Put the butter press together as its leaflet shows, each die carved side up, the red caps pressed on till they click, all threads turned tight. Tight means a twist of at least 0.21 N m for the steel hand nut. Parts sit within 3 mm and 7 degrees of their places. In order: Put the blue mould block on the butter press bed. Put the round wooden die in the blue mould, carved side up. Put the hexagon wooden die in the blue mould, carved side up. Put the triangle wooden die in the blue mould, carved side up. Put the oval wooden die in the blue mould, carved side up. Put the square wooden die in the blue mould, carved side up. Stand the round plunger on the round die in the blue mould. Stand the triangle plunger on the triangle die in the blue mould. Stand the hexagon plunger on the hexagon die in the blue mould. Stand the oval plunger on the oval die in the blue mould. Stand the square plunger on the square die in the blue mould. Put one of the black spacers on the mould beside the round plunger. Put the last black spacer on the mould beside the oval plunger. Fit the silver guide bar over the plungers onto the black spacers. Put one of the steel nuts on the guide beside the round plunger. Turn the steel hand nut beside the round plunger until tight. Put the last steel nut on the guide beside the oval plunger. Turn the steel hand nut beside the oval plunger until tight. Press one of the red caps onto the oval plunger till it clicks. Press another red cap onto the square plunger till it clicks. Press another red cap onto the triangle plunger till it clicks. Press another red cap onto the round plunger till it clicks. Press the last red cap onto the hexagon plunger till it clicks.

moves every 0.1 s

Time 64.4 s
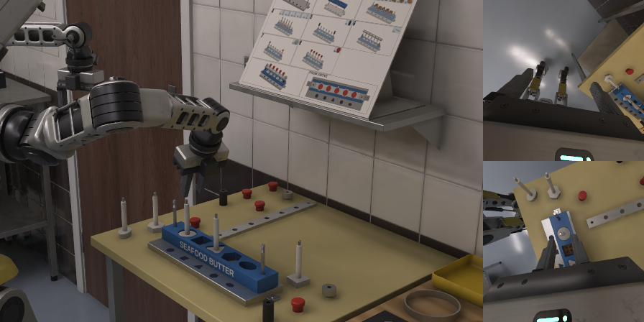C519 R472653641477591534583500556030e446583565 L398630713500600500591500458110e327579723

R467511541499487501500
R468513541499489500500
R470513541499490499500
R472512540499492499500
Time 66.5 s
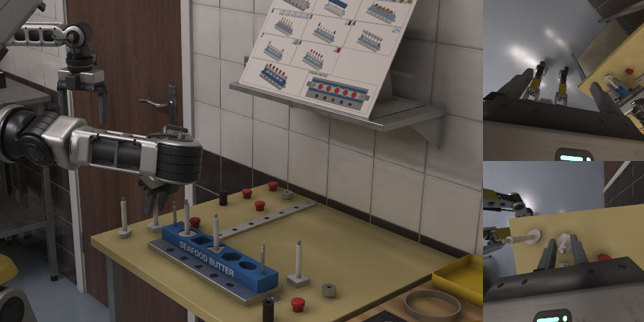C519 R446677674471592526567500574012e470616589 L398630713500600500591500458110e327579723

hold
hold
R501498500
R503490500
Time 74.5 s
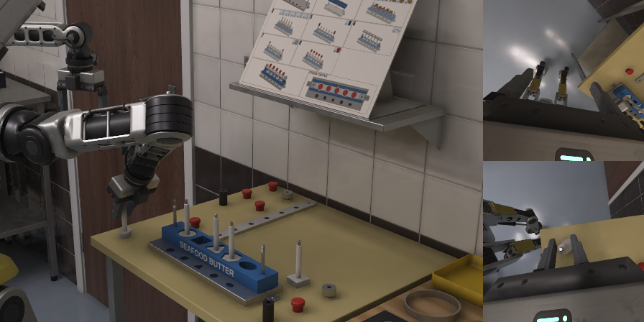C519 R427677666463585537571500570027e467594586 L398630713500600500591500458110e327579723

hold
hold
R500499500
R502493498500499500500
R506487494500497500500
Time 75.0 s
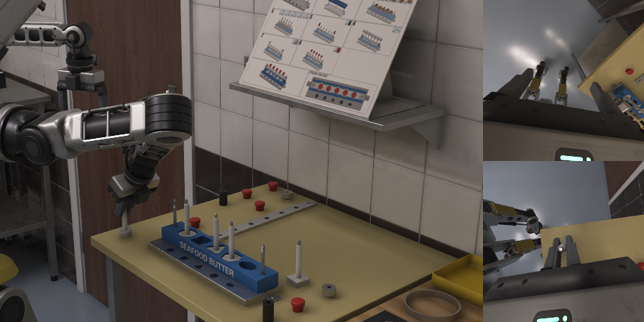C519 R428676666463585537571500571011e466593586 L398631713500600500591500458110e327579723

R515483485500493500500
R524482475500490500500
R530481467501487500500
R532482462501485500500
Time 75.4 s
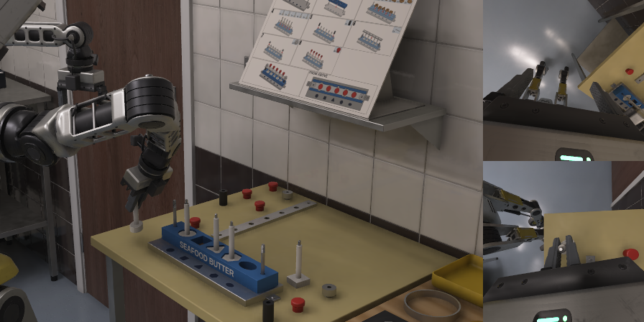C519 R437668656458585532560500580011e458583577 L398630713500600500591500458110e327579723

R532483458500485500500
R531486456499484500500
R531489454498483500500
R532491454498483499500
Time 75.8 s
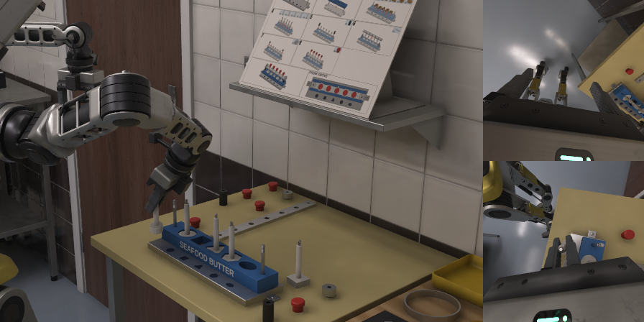C519 R451661637452585522540499592011e449580568 L398630713500600500591500458110e327579723

R532493453498483498500
R533495453498483498500
R535497454498483498500
R538499456498483498500
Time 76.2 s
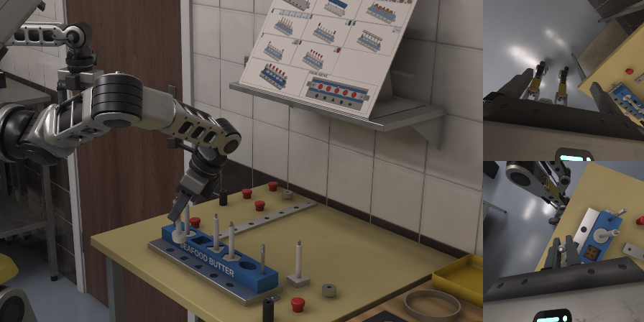C519 R465659618450586509517499599011e447581566 L398630713500600500591500458110e327579723

R541502460498482499500
R545503465498483499500
R549505473499485499500
R552506482499487500500
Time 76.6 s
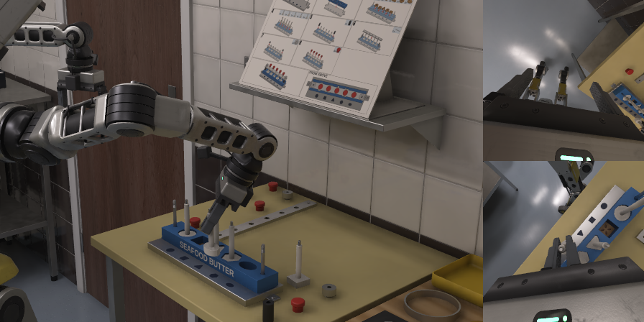C519 R481659604450587498496500600011e454586570 L398630713500600500591500458110e327579723

R547507492498490501500
R538507500498493502500
R523509502499496501500
R510512502
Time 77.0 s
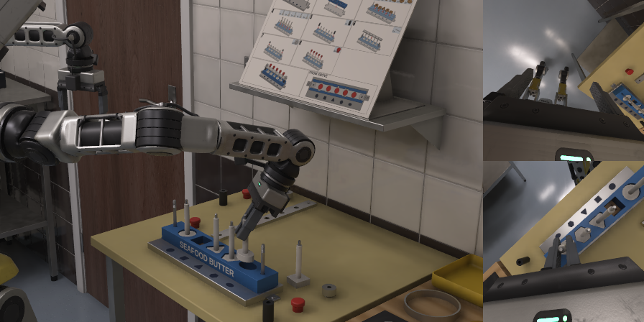C519 R499661602448585491483499599011e464598578 L398630713500600500591500458110e327579723

R504508501
hold
R500501500
hold
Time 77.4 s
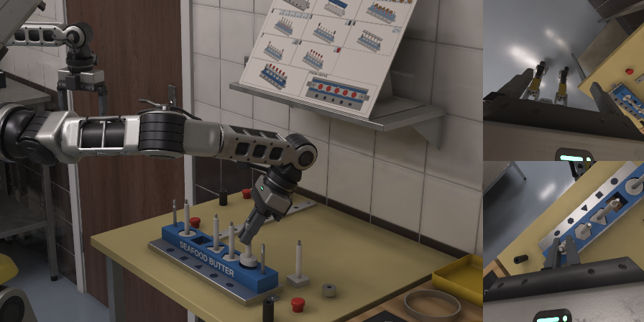C519 R501664602449585491482500598011e465600579 L398630713500600500591500458110e327579723

hold
R500502500
R499504500500499500500
R499506500
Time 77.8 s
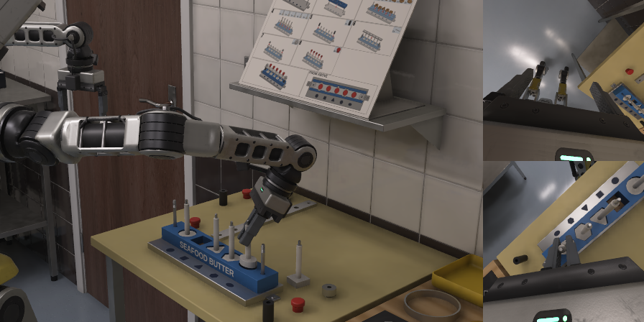C519 R501665602449585491482500598011e465600579 L398630713500600500591500458110e327579723

R500506500
R501506500
R500505500
R500503500
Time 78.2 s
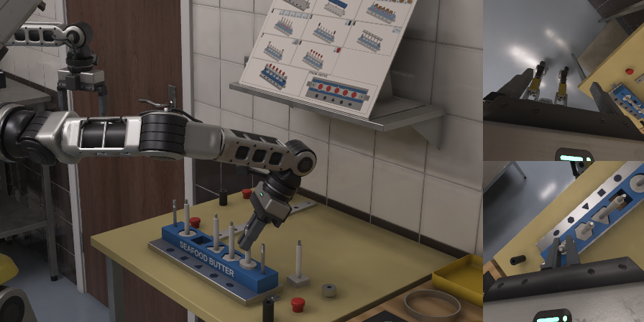C519 R501668602449585490481500598011e465600580 L398630713500600500591500458110e327579723

hold
hold
R500504500
R500507500500500500510
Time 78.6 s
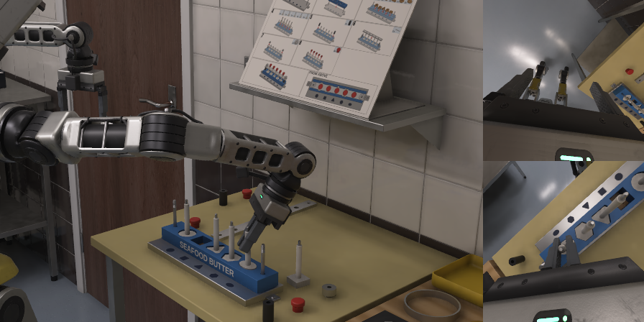C519 R501669602449585490481500598011e465601580 L398630713500600500591500458110e327579723

R500506500500500500509
hold
hold
R500498500
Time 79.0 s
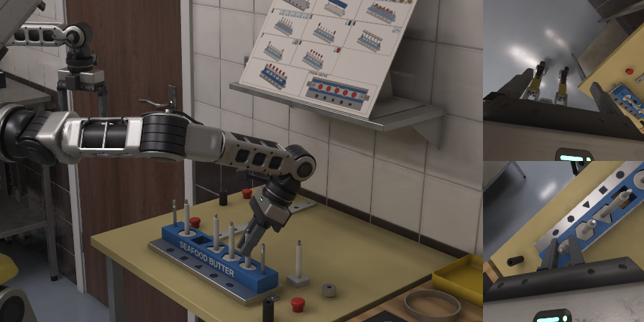C519 R501670602449585490481500598020e465601580 L398630713500600500591500458110e327579723

R500488500
R500477500
R500468500
R502465501500500498500
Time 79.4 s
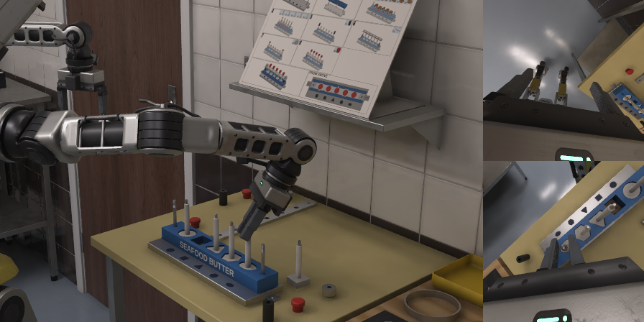C519 R501659602450586490481500598020e464598579 L398630713500600500591500458110e327579723

R509472504501501493500
R516480507501503488510
R524488508501504486500
R531494507502504484500
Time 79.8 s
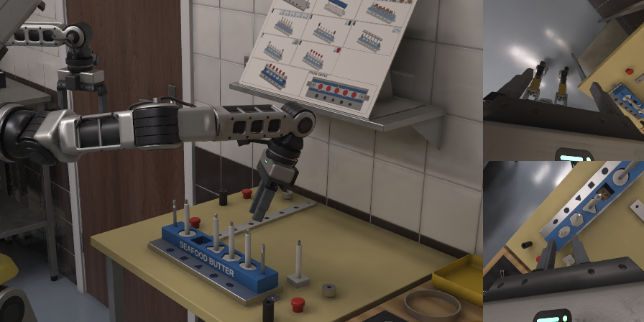C519 R507651604463593493485502599030e463595578 L398630713500600500591500458110e327579723

R535504504502504484500
R537512501502504484500
R537520499502504484500
R536525497502504484500
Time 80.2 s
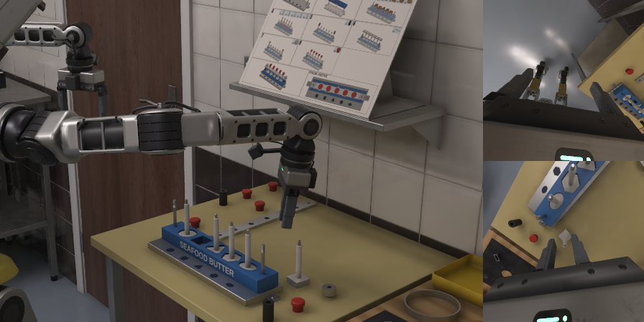C519 R525657605488599498492501600030e464598579 L398630713500600500591500458110e327579723

R526520497502503487500
R515513499501502491500
R506506500500501495500
R501502500500500498500
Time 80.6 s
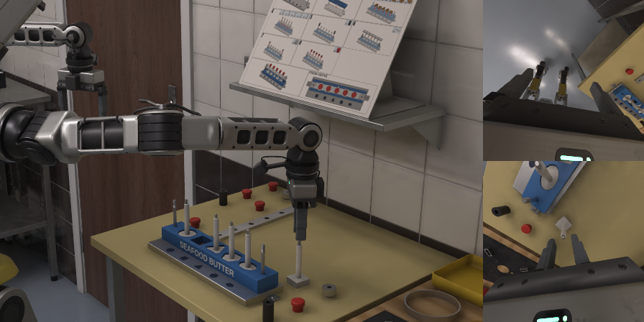C519 R531662605500600499495501600030e464599579 L398630713500600500591500458110e327579723

hold
R500500500
R500502500
R500512500
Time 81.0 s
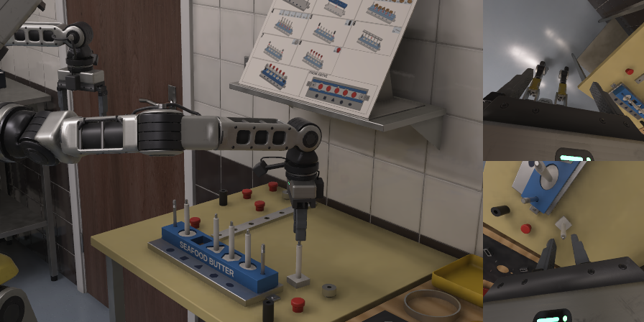C519 R531663604500600499495501600030e464598579 L398630713500600500591500458110e327579723

R500523500
R500528500
R500527500
R500523500
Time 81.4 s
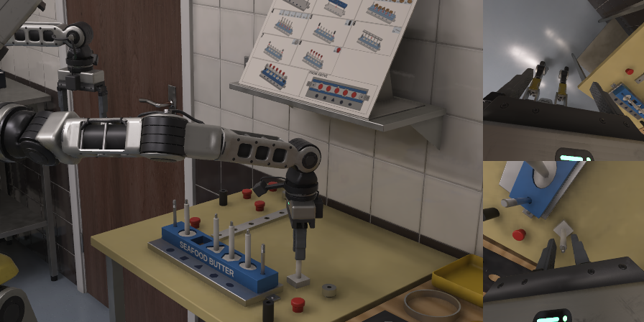C519 R531675605500600499495501600030e465601580 L398630713500600500591500458110e327579723

R500518500
R500511500
hold
hold
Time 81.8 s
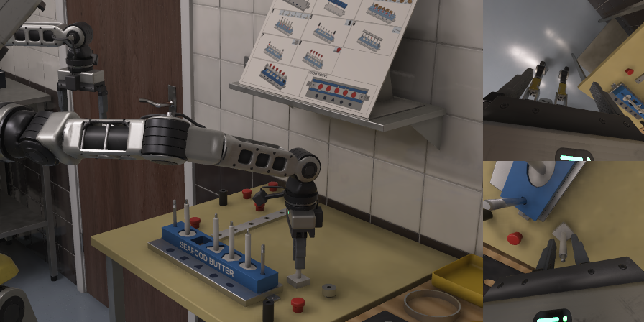C519 R531678605500600500495500600030e466603580 L398630713500600500591500458110e327579723

R499499500500500500470
hold
hold
hold
R500499500
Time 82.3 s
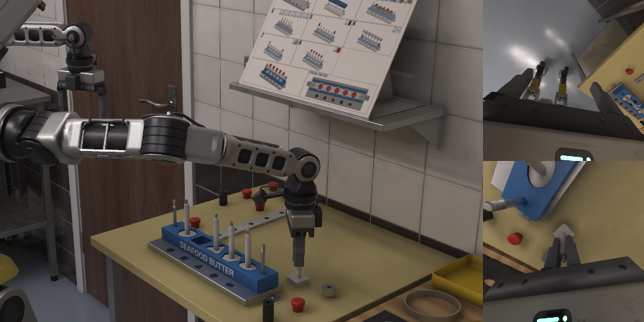C519 R530678605500600499495501600011e466603580 L398630713500600500591500458110e327579723

R498494501
R494489504
R484487512500499500500
R474488521500498501500
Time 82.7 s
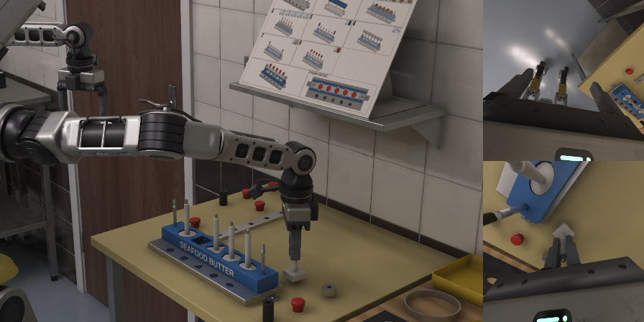C519 R527675607500600499494501600011e464599578 L398630713500600500591500458110e327579723

R468486529500497501500
R464485535500497501500
R463484537500497501500
R463483537501497501500
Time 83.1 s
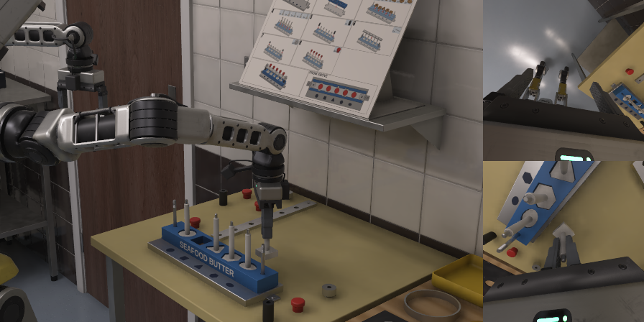C519 R512668621499600499490501599011e461592576 L398630713500600500591500458110e327579723

R462484535501497500500e496495497
R459486531500497500500e496497496
R455490520500497500500
R452494510501497500500
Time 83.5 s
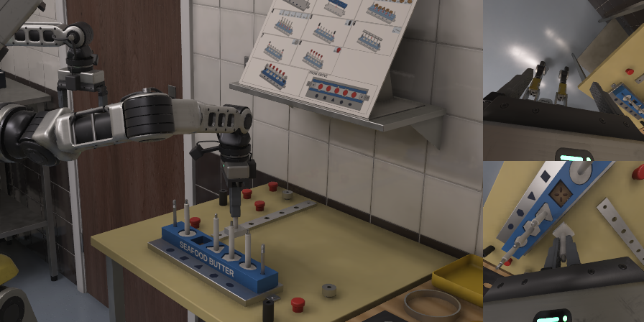C519 R494662634500600499485501599011e458589574 L398631713500600500591500458110e327579723

R455500502
R462505497500498501500
R477509497
R490510498
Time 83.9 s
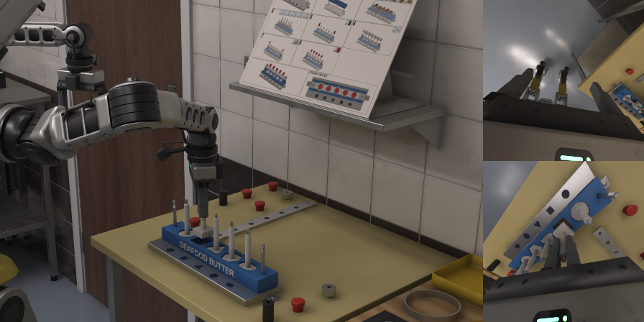C519 R478664634500600500482500598011e453584571 L398630713500600500591500458110e327579723

R497507499
hold
hold
hold
R501502500
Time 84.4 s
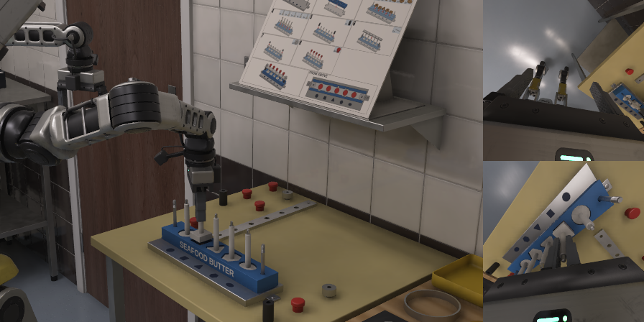C519 R477665633500600500482500598011e453584571 L398630713500600500591500458110e327579723

R501505500
R500506500
R500505500
R500505500
